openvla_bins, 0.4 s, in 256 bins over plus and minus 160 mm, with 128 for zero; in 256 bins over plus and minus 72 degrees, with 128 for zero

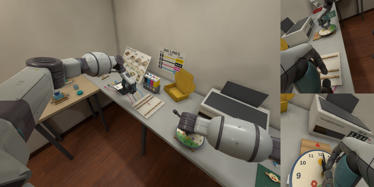R 328 254 720, 1 72 69, 94 -25 24, 0, tips 25 46 133, 28 69 135, 9 56 79. L -88 -6 897, -5 83 56, -91 -27 31, 4, tips 24 -40 133, 26 -76 136, 9 -54 93. Base. Camera 718, 0 -75 -66

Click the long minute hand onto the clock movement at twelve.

128 130 129 128 128 128 0 128 128 128 128 128 128 128 128 128 128 128 128 128 128 128 9 128 128 128 128 128 128 128 128 128 128 128 128
